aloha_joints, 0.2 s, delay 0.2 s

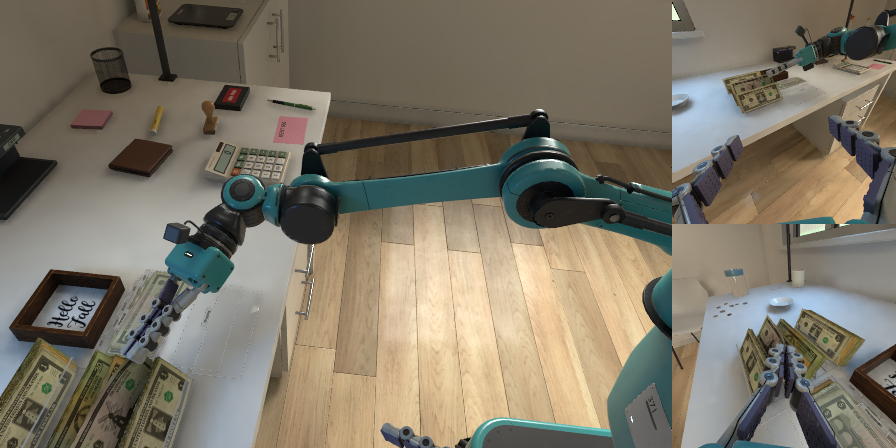R joints 1 78 106 68 67 116, 895 29 840, 40 85 -35, 82 -50 -27, 1. L joints 19 29 160 65 54 115, 597 171 866, 79 -51 -34, -49 -86 16, 116. Torso joints 7. Camera 626 342 1401, 4 -73 -69, -99 -10 5
[0.327, 0.508, 2.797, 1.142, 0.947, 2.000, 1.00, 0.013, 1.370, 1.855, 1.189, 1.173, 2.017, 0.01, 0.007]

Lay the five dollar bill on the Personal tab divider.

[0.326, 0.508, 2.797, 1.142, 0.946, 2.000, 1.00, 0.041, 1.371, 1.822, 1.361, 1.223, 1.628, 0.00, 0.007]
